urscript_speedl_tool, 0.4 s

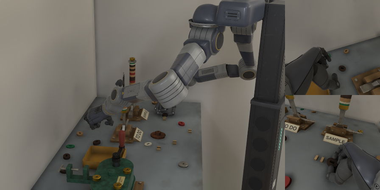R 121 783 1837, -6 87 -50, -99 0 13, 13, tips 18 27 107, 18 65 108, 7 44 67, -9 40 59, -21 40 54. L -168 669 1473, 6 87 49, 99 0 -13, 25, tips 16 -19 107, 16 -75 107, 7 -44 74, -10 -40 66, -22 -39 60. Base. Camera 782, 0 34 94, 100 -1 0

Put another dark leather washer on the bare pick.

speedl(in_tool([0.032, 0.002, -0.049, 0.00, 0.00, 0.00]), a=5) # right
rq_move(255) # right
set_thumb([0.000, 0.000, 0.000]) # right
set_index([0.000, 0.000, 0.000]) # right
set_middle([0.000, 0.000, -0.008]) # right
set_ring([0.000, 0.002, -0.005]) # right
set_little([-0.001, 0.003, -0.006]) # right
speedl(in_tool([0.000, 0.000, 0.000, 0.00, 0.00, 0.00]), a=5) # left
rq_move(188) # left
set_thumb([0.000, 0.000, 0.000]) # left
set_index([0.000, 0.000, 0.000]) # left
set_middle([0.000, 0.000, 0.000]) # left
set_ring([0.000, 0.000, 0.000]) # left
set_little([0.000, 0.000, 0.000]) # left
set_base([0.000, 0.000, 0.000])
